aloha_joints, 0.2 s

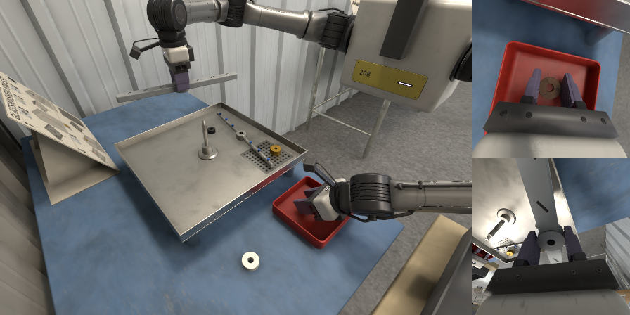R joints 107 47 -100 77 100 -95 -137, 603 -360 235, 0 0 -100, -25 -97 0, 43. L joints 88 39 -112 100 118 -29 134, 524 71 28, 6 -71 -71, -100 -8 0, 35. Torso joints 239. Camera 895 267 506, -47 -60 -64, -77 63 -3
[1.540, 0.678, -1.947, 1.752, 2.051, -0.512, 2.339, 0.38, 1.867, 0.829, -1.743, 1.343, 1.754, -1.664, -2.384, 0.46, 0.239]

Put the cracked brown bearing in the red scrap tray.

[1.535, 0.678, -1.946, 1.748, 2.052, -0.512, 2.335, 0.54, 1.868, 0.828, -1.742, 1.342, 1.754, -1.664, -2.385, 0.30, 0.239]
